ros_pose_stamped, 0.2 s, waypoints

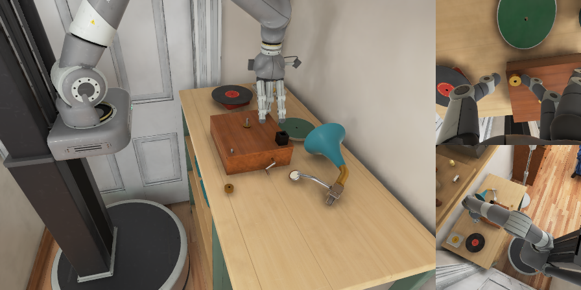R 611 11 98, 0 -1 -100, -15 -99 1, 41, tips 0 -28 175, 30 125 157, 0 36 180, -30 124 157. Base. Camera 283 -742 550, 17 77 -62, 98 -21 1
pose: {position: {x: 0.6114, y: 0.0114, z: 0.0985}, orientation: {x: 0.997, y: -0.075, z: -0.002, w: 0.004}}
gripper: {position: 0.0406}
thumb: {thumb_x: 0.0000, thumb_y: -0.0283, thumb_z: 0.1751}
index: {index_x: 0.0303, index_y: 0.1247, index_z: 0.1571}
middle: {middle_x: 0.0000, middle_y: 0.0356, middle_z: 0.1795}
ring: {ring_x: -0.0303, ring_y: 0.1244, ring_z: 0.1571}
base: {forward: 0.0000, left: 0.0000, turn_left: 0.000}

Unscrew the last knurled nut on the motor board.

pose: {position: {x: 0.6146, y: 0.0071, z: 0.0983}, orientation: {x: 0.997, y: -0.071, z: -0.001, w: 0.002}}
gripper: {position: 0.0308}
thumb: {thumb_x: 0.0000, thumb_y: -0.0296, thumb_z: 0.1752}
index: {index_x: 0.0303, index_y: 0.1242, index_z: 0.1568}
middle: {middle_x: 0.0000, middle_y: 0.0236, middle_z: 0.1775}
